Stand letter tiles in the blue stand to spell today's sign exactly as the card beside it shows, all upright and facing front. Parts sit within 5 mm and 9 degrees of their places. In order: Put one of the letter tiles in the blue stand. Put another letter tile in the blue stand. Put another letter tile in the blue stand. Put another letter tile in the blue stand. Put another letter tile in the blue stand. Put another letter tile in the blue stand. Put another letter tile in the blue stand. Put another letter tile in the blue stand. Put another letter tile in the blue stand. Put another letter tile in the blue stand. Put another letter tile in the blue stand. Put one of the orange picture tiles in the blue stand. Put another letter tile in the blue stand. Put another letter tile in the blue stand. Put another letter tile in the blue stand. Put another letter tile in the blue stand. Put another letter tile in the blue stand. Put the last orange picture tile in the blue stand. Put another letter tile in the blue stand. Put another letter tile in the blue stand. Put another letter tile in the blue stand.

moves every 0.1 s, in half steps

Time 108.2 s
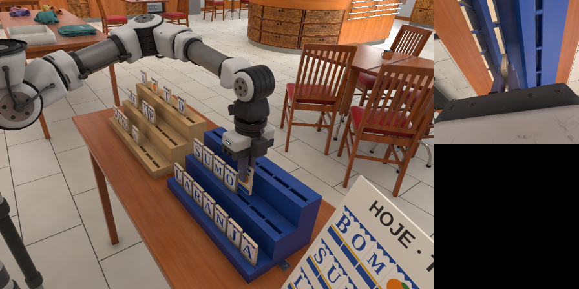C532 R517607386501600500583500556007e455540453

R502548501
R500554500
R500538500
R500526500
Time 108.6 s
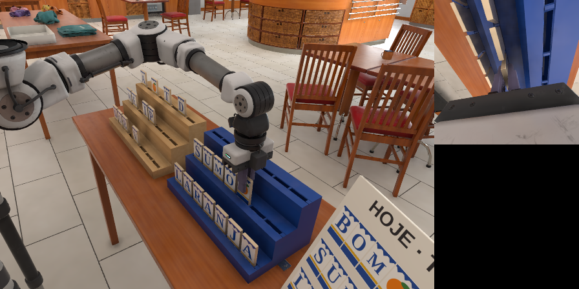C532 R517616386500600501583500556007e456544452

R500518500
hold
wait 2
R500500500500500500519
hold
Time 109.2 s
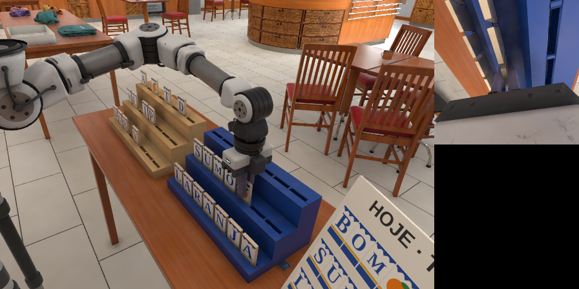C532 R517618386500600501583499556007e456545452

hold
hold
hold
hold
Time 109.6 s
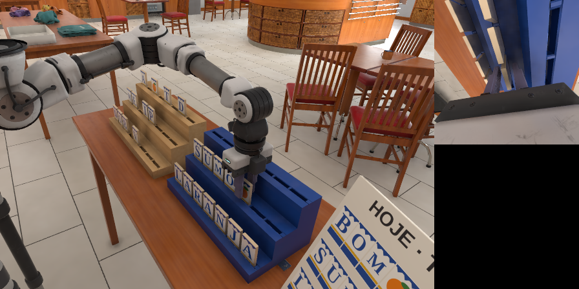C532 R517618386500600501583499556026e456545452

R500486500
R500462500
R496434509
R488414521
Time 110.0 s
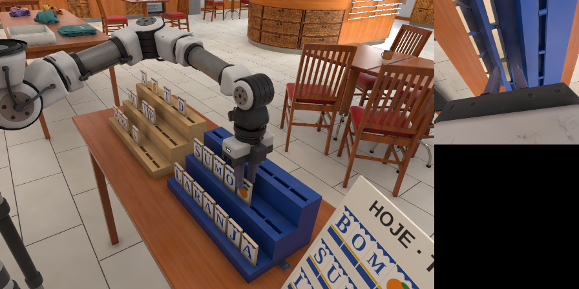C532 R517609387501600501583499556026e455542453

R476416544
R464432569
R454452591499500502500
R449468598
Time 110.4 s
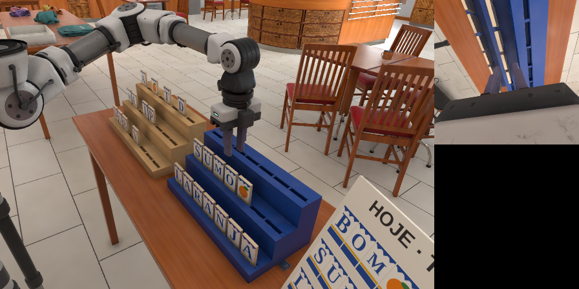C532 R509596402500600500583500555026e443535461

R448478600
R448482600
R449484602
R448484601
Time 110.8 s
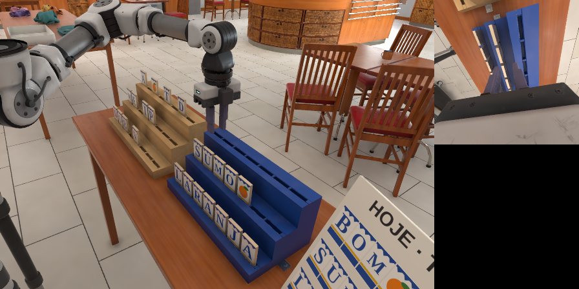C532 R499593423500600500583500555026e425534471

R448484601
R448484600
R450484600
R448484601
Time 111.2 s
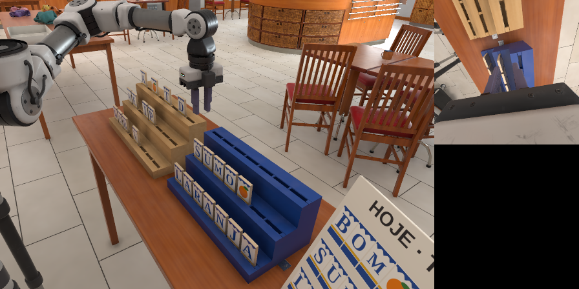C532 R488589443500600500583500555026e406534477

R448484601
R448486601
R448492600
R449500598
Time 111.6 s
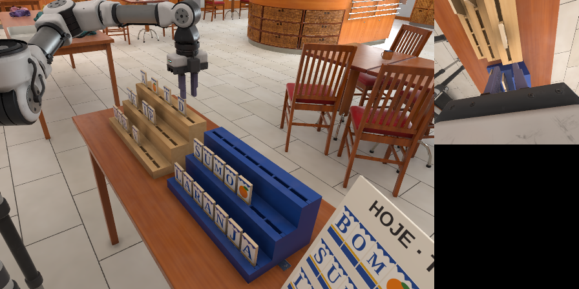C532 R478587464500600500583500555026e390536478

R458510582
R471522555
R485524528
R495514511
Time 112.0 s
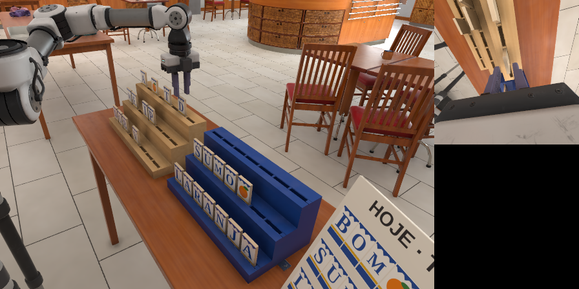C532 R473591474500600500583500555026e382539479

hold
hold
R500500500
R500504500
R500526500
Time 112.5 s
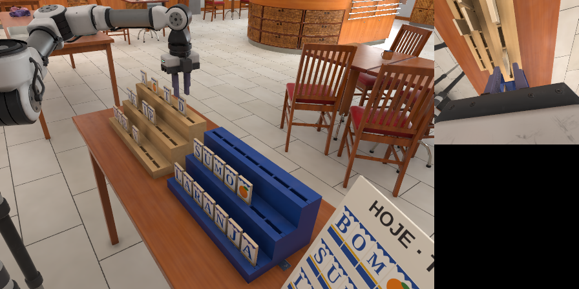C532 R473591474500600500583500555026e382539479

R500550500
R500558500
R500550500498500499474
R500532500
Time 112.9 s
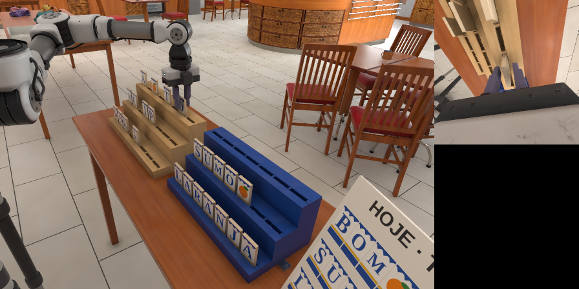C532 R473602474500600500583500555026e382544480

R500516500
hold
hold
hold
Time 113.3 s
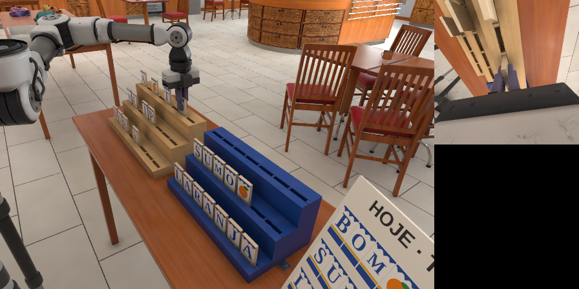C532 R473603474500600500583500555007e382545480

hold
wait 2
R500472500
R501442498
R501408498
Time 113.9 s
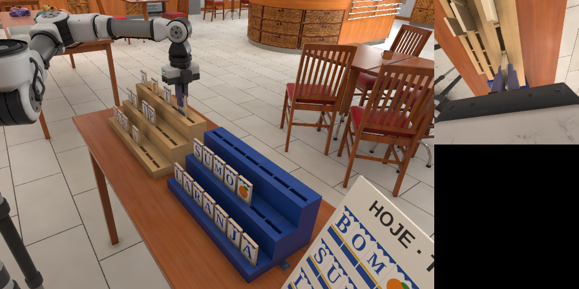C532 R473598474500600500583500555007e382543480

R504396491
R518402464
R534424434
R549452410
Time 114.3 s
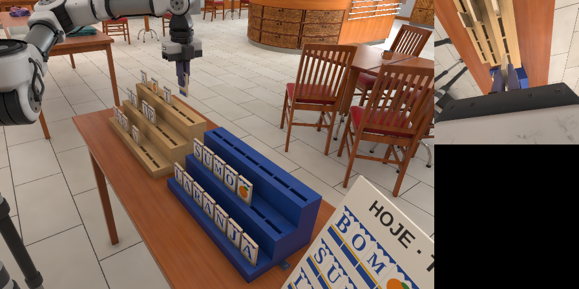C532 R476579467500600500583500555007e387533477

R554474399
R557490394
R557496394
R557500394
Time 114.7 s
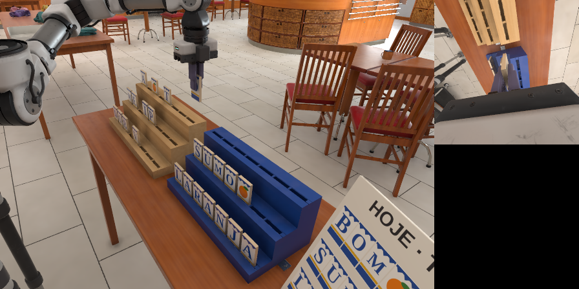C532 R487575446500600500583500556007e402528475

R556500396501500498500
R557500394e589494474
R555500393e598518476
R555502393e601522471
